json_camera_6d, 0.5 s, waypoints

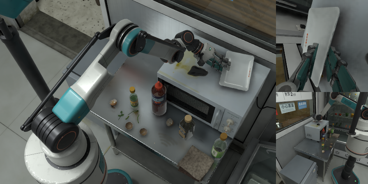R 421 -127 1647, 82 48 32, -49 28 83, 27. Camera 2498, -7 -50 -86
{"arm": {"position": [0.421, -0.127, 1.647], "rotation": [-0.306, 0.834, -0.459, -0.489, 0.276, 0.828], "gripper": 0.027}}

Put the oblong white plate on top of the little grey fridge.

{"arm": {"position": [0.423, -0.127, 1.646], "rotation": [-0.304, 0.835, -0.459, -0.489, 0.276, 0.827], "gripper": 0.000}}
